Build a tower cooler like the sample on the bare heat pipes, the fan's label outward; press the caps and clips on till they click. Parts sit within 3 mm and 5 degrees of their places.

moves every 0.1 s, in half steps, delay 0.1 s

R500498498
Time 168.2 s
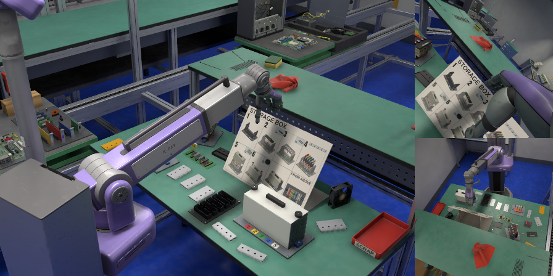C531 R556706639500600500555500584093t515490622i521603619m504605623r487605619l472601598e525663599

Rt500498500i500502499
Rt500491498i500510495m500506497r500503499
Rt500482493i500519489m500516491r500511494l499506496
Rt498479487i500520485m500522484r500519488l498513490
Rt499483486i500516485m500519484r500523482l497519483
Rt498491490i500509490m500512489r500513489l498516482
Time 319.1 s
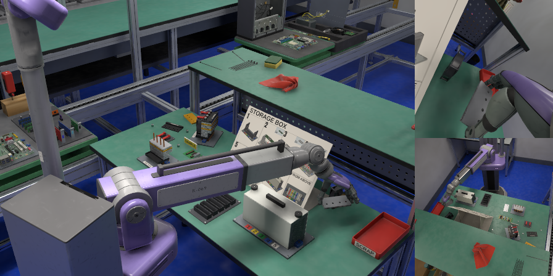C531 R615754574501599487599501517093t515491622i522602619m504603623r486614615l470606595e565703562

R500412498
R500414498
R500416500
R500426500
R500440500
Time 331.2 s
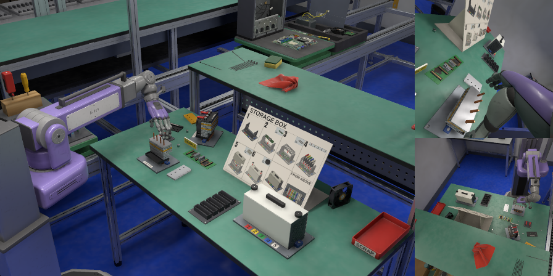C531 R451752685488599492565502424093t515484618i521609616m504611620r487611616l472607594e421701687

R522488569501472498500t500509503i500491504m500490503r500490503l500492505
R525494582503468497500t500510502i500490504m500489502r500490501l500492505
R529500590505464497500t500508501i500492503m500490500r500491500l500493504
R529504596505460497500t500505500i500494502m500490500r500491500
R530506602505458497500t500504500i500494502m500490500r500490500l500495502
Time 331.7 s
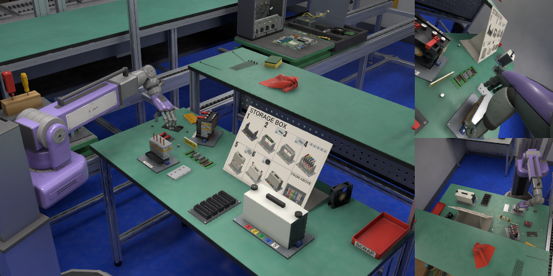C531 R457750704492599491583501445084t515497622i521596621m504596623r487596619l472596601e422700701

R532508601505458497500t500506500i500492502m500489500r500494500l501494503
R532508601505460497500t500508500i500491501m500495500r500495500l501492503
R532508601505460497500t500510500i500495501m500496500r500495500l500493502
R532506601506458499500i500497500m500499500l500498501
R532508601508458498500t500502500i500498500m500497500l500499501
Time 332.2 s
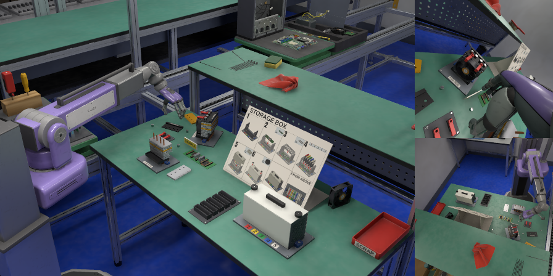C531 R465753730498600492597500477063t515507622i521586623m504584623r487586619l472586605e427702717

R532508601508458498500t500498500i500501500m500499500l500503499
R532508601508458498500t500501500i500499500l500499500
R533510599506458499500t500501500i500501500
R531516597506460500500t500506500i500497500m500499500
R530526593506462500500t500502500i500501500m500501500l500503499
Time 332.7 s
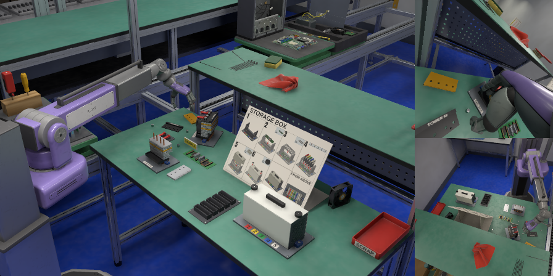C531 R473755754500600495599500510060t515509622i521585623m504583623r487584619l472586605e433704728

R528538586508464500500t500502500m501500500l500501500
R525550572506470500500t500505499i500499500m500499499l500499501
R521560559506474500500t500500499i500498500m500501500l500502500
R515568542504482499500t500502500i501500500m500499500l500499500
R509568527504488499500t500497501i501500500m500501501
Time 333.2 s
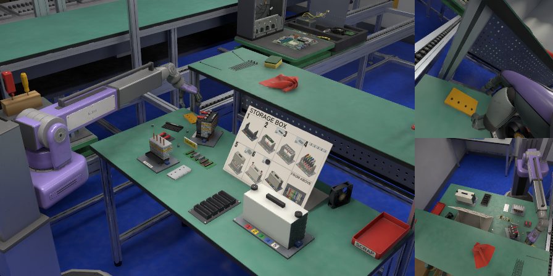C531 R481767776501600499592500540055t515514621i521583623m504583623r487584619l472588605e444716741

R503556512m500501500l500498501
R502536501t500498500i500499500m500501500
R501518498
hold
hold
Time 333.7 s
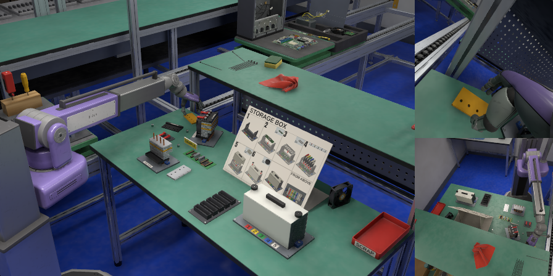C531 R482778779501600500590499543057t515511622i522583623m504584623r487584619l472586605e445724742

hold
hold
hold
R500496498
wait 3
R500512498500494500500
R501528498500490500500
R501532498500492500500
R501528498500494500500
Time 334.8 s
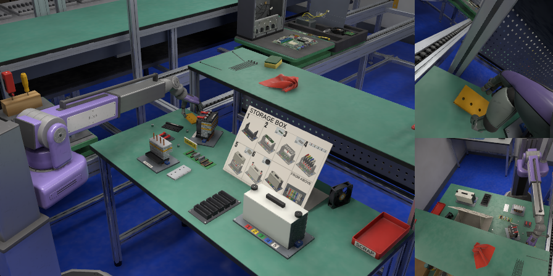C531 R482782779501600500589499546057t515511622i522583623m504584623r487584619l472586605e445726741

R500522498
R500518498
R500510498
hold
hold
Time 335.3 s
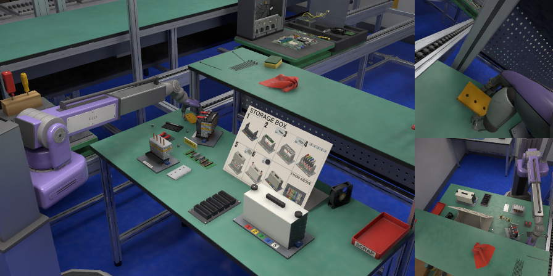C531 R481785779501600500588499548057t515512622i522583623m504584623r487584619l472586605e446731741

Rt500503500i499499500m500496500r500496500l500497501
Rt500504500i499497500m500495500r500495500l500495501
R501506498m500495500r500495500
Rt500504500m500496500r500497500l500497501
Ri500499500r500498500l500499500
Rt500505500i500499500l500499500
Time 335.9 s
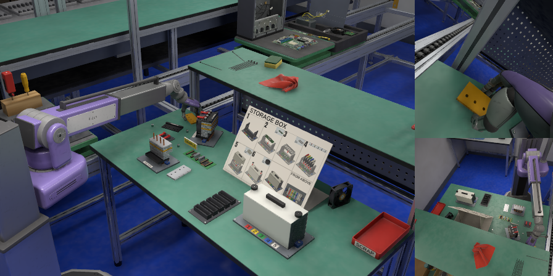C531 R481785779500600500588500548052t515513622i521580623m504578623r488579619l472580607e446731741

hold
Ri500499500
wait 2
Rt500503500i500504500
Rt500508499i500501500m500498499
Rt501512498i500498500m500497499
Rt501515497i500495499m500496499r500497500l500497501
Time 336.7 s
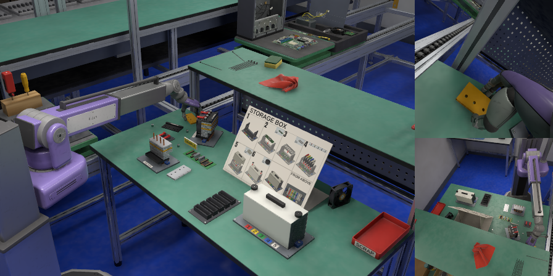C531 R481785779500600500588500548051t515513622i521581623m504577623r488578619l472579607e446731741

Ri500496500
Rt501514498i500496500m500494499r500496500l500496501
hold
Rt500514498
Rm500494499l500499500
Rt500513498r500505500l501504499
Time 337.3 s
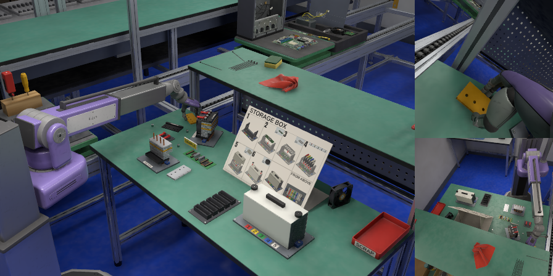C531 R481785779500600500588500548046t515516622i521577623m504576623r488574619l472575608e446731741

Rt500508499i500498500r501506500
Rr501506500l501505499
Rr500506500l501505499
Rr500506500l501505499
Rr499506500l500505499
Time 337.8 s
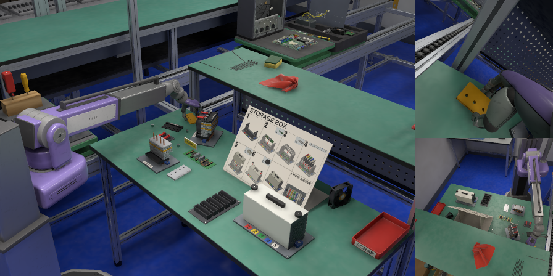C531 R481785779500600500588500548046t515515622i521578623m504576623r488584619l474583606e446731741

Rt500505499r500506500l499505499
Rl499504499
Rr500503500l499503499
Rr500503500l499503499
Rt500506499l499503499
Rt500504500l500503499
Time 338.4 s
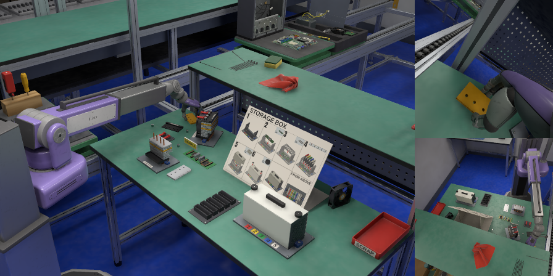C531 R481785779500600500588500548046t515515622i521577623m504575623r488591620l472590604e446731741

Rl500503499
Rt500505500m501496500
R500502498
R500496498m500496499
R500486498
R500476498
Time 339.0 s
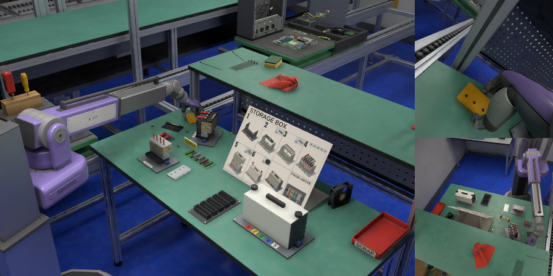C531 R482785779501600500588499548047t515514622i521577623m504575623r488592620l472592603e446730741

R499468496
R501466496
R501472498
hold
hold
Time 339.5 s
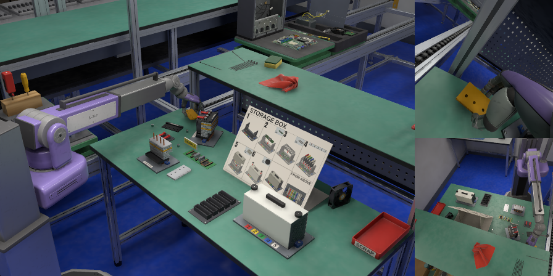C531 R482779779501600500588499548047t515514622i521577623m504575623r488592620l472592603e446725740

hold
R500474498
R500446498
R500422498
R501412498
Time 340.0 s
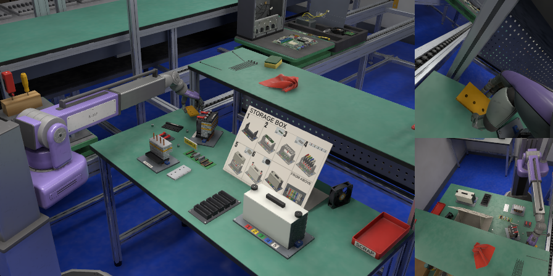C531 R482770779501600500588499548047t515514622i521577623m504575623r488592620l472592603e445717740

R501410498
R501418498
R500432498
R500450498
R500474498
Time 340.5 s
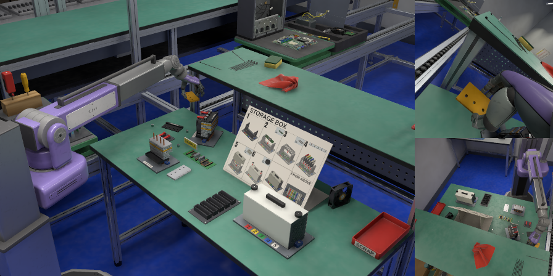C531 R482752779501600500588499548047t515514622i521577623m504575623r488592620l472592603e445701740

hold
hold
hold
B496498500
B486493500
B472486500
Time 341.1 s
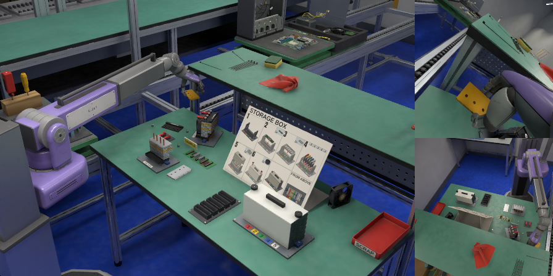C531 R482751778501600500588499548047t515514622i521577623m504575623r488592620l472592603e445700740

B460479500
B453475500
B452475500
B456478500
B465483500
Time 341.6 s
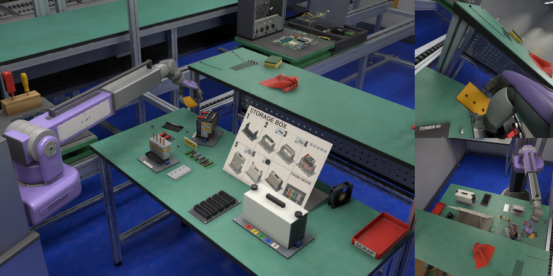C531 R480750755501600501588499548047t515514622i521577623m504575623r488592620l472592603e443700716

B479489500
hold
hold
hold
hold
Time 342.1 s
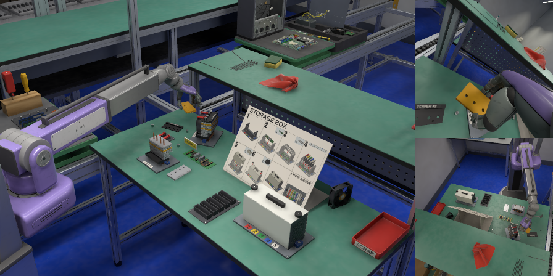C531 R478751744501600500588499548047t515514622i521577623m504575623r488592620l472592603e442701706

hold
hold
hold
R493486481500498500500
R484476461500494500500
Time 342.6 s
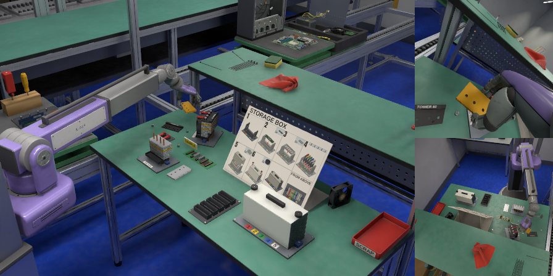C531 R478751744501600500588499548047t515514622i521577623m504575623r488592620l472592603e442700706

R473476435500492500500
R464488416500488500500
R459494403500486500500
R456496400498486500500
R456498400498486500500
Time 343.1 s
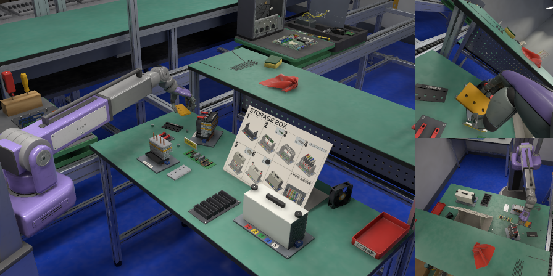C531 R471747728501600501583498555047t515514622i521577623m504575623r488592620l472592603e436698688

R456498402498486500500
R458498399498486500500
R456498402499486502500
R457498404499486502500
R460500407500488500500
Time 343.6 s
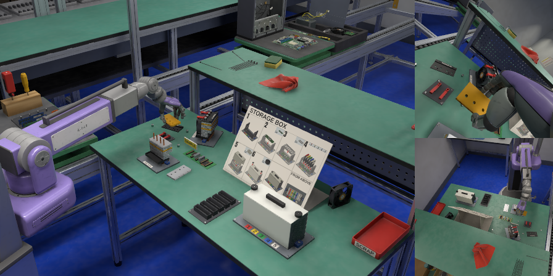C531 R458747701501600500575499566047t515514622i521577623m504575623r488592620l472592603e424697657

R465504420500490500500
R473510437498492500500
R483514459498494500500
R490516478
R496510491
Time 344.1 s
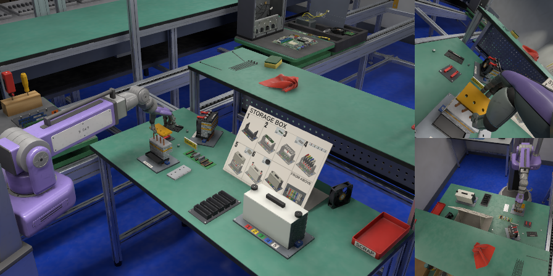C531 R451750685502600500570499571047t515514622i521577623m504575623r488592620l472592603e418700643

hold
hold
hold
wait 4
R501506498500498502500
R502512500
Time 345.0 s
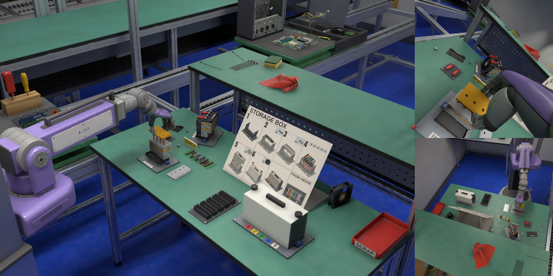C531 R451751685501600499570499572047t515514622i521577623m504575623r488592620l472592603e418700643

R502514500
R500512500
R500512498
R500510498
hold
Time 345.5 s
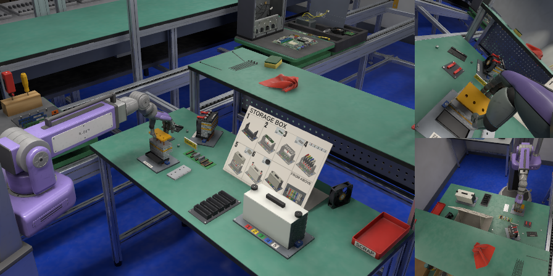C531 R451755685501600499569500572047t515514622i521577623m504575623r488592620l472592603e418703643

hold
hold
R500506498
R500516498
R500522498
R500524498
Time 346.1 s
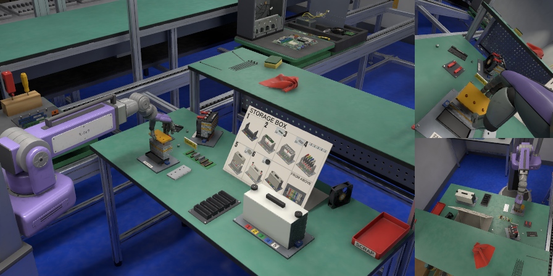C531 R451757685501600500569500572047t515514622i521577623m504575623r488592620l472592603e418706643

R501520498
R501514498
R500508498
hold
hold
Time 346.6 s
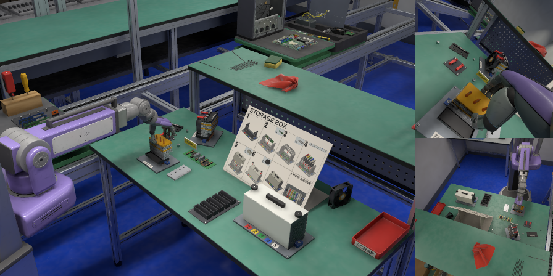C531 R451761685501600500569500572047t515514622i521577623m504575623r488592620l472592603e418708643

hold
Rt500503500i500499500m500498500
Rt499500500i500501500m500499500
R500498498t500499500m500501500r500501500
Ri500501500l500501500
Rt500499500i500501500m500501500r500502500l500502499
Rt500498500i500502500m500501500r500502500
Rt500495500i500505500m500505500r500505500l500504498
Rt500491500i500510500m500511500r500508500l500506497
Rt500489500i500512499m500514500r500510500l499507496
Rt500488500i500512498m500513500r500511498l500505497
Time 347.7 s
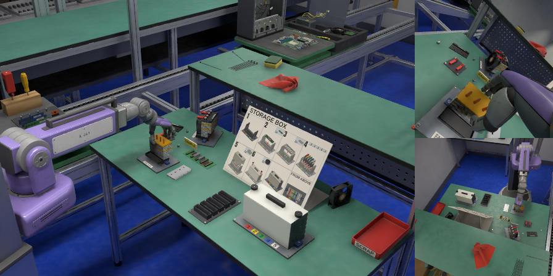C531 R451761685501600500569500572064t515506622i521586623m504585623r488600620l472598600e418708643

Rt500488500i500510498m500512500r500511496l500508495
Rt500488499i501509498m500511500r500510494l500510492
Rt500489497i501509497m501511499r500512493
Rt500490496i500509496m501510498r500506495l499509492
Rt500494497r500505496l499505495
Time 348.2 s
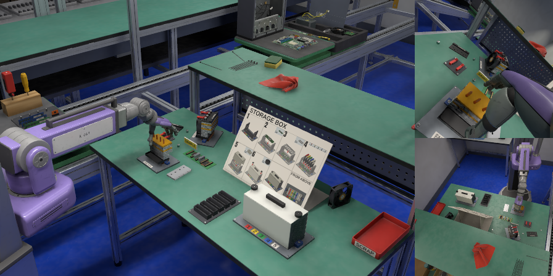C531 R451761685501600500569500572093t515488621i521602619m504604623r488618612l472611591e418708643

Rt500498499i500503498r500502498
Rt500501501r500501500l500500501
R500496498t500502501r500498501
R499484496t500503502r500497502l500498502
R499464496t500502501r500497502l500498502
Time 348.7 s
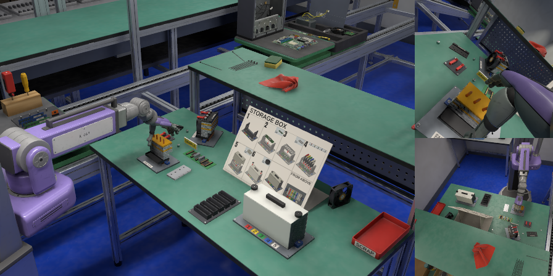C531 R450761685501600500569500572093t515485620i521607617m504609621r488619611l471615588e418708643

R502446493r500497502l500497502
R508434490500500498500r500497502l500497502
R522456472r500497502l500497502
R540498448497500497500r500498502l500498502
R555532432495500495500r500498502l501497503
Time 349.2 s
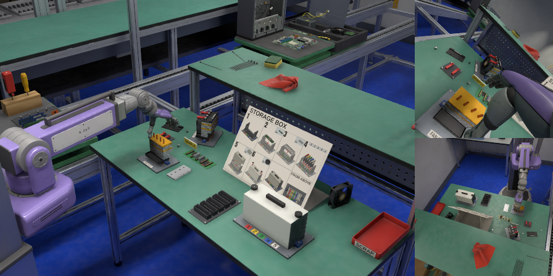C531 R452750682502600499569499572093t515487620i521607617m504609621r488615614l471610591e419699641

R558546427492502494500r500497502l500498502
R557548426492502494500r500497502l500498502
R559548425492502494500r500497502l500498502
R550552436493500496500l500497502
R536560454495500497500
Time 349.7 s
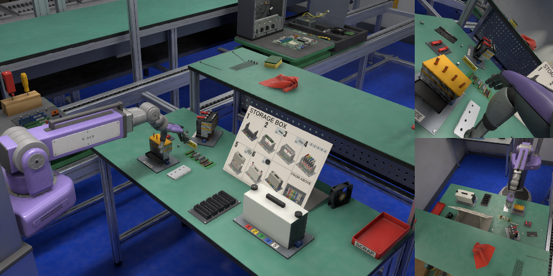C531 R468761662506600493570501572093t515487620i521607617m504609621r488610617l472607595e430710626

R518562475497500497500
R508562490
R501552498
R500538498
R500522498
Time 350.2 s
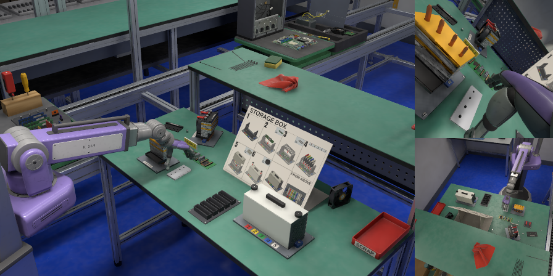C531 R471776658508599491570501572093t515487620i521607617m504609621r488610618l472605596e432721624

hold
R500500500
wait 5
R500500500
hold
hold
hold
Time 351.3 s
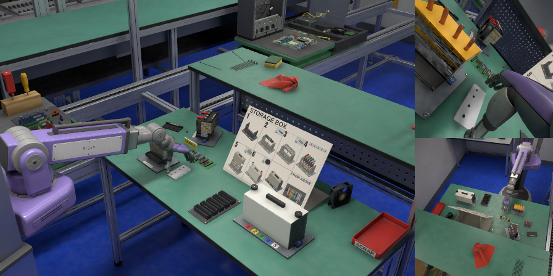C531 R471778658508599491570501572093t515487620i521607617m504609621r488610618l472605596e432722624

R500514500
R500528502
R500532502
R498528500
R498522500
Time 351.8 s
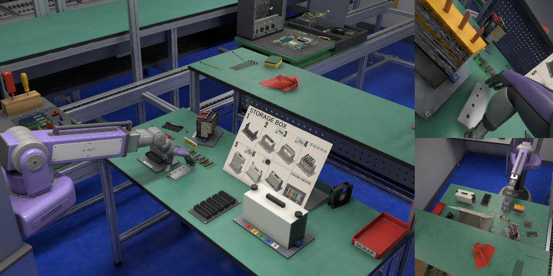C531 R471784658508599491570501572093t515487620i521607617m504609621r488610618l472605596e432727625

R500518500
R500510498
hold
hold
Rm499499500
hold
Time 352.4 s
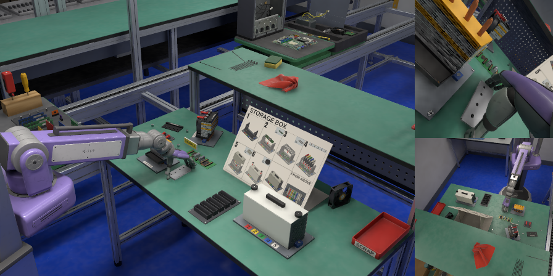C531 R471786658507599491570501572093t515487620i521607617m504609621r488610618l472605596e432729625

Rt500503502i500498502m500495502r500494502l500497502
Rt500505502i500497502m500494502r500493502l500496503
Ri500495502
Rt500506501m500493501l500498502
Ri500497501m500494501
Rt500502500i500501499m500498500
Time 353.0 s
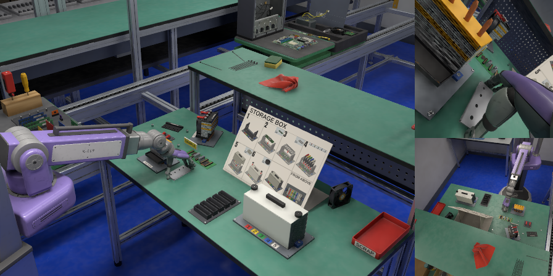C531 R471786658508599491570501572093t515488621i521602619m504607622r488603620l472600599e432728625

R502504500t500507501i500499500m500498500r500498500l500498501
Rt500512502i500497501m500496501r499500500l500499500
Rt500514502i500496501
Rt500513502i500496501r500499500
Rm500496501l500500501
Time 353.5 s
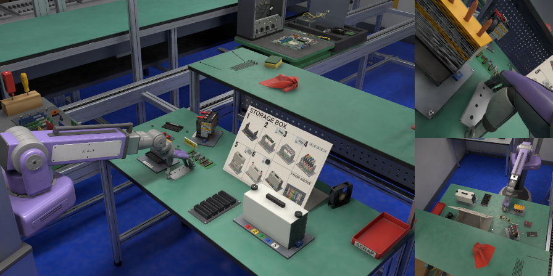C531 R471786658507599491570502572093t515490622i521602619m504606622r487602620l472599599e432728625

Rt500513502i500494502m500495501l500499501
Rr500498500
Rr500501500l499504498
Rr499506498l499503498
Rt500510502l499503498
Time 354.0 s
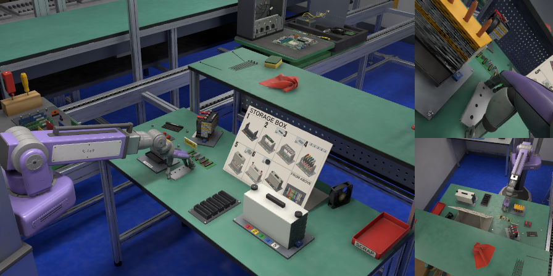C531 R471786658507599491570501572093t515490622i522602619m504605622r487602619l471601599e432728625

Rm500496501r499506498l499503498
Ri499495502r500506498l499504498
Rm500497501r500505498l499504498
Rr500505498l499504497
hold
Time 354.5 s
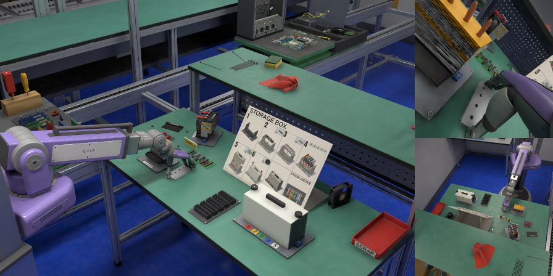C531 R471786658507599491570501572093t515490622i521601620m504605622r487612616l470606596e432728625

hold
hold
R500498498
R500492498
R501482498r500502499l499501499
R501472498
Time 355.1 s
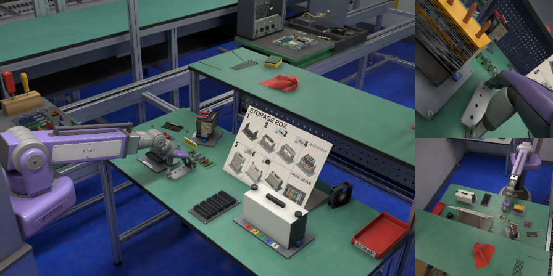C531 R471785658508599491570501572093t515491622i521601620m504603623r486614615l469608594e432728625

R500470498r500502499
R500472500
R500482500
Rr500501500
hold
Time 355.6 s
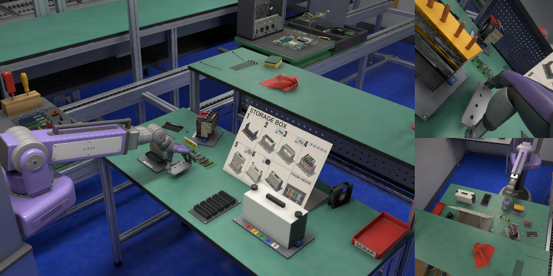C531 R471779658508599491570501572093t515491622i521601620m504603623r486616614l468609593e432723625

hold
R498474500
R498444500500498502500
R493418506500490500500
R490410511500480500500
R486416516500470500500
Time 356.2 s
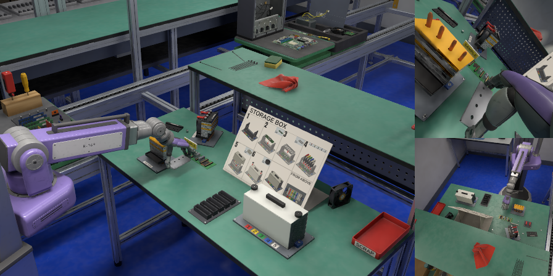C531 R471770659507599491568501573093t515491622i521601620m504603623r486617614l468609593e432715625

R482430519500466500500
R481448521502462500500
R479462522502460500500
R481472521500460502500
R479478524500460502500
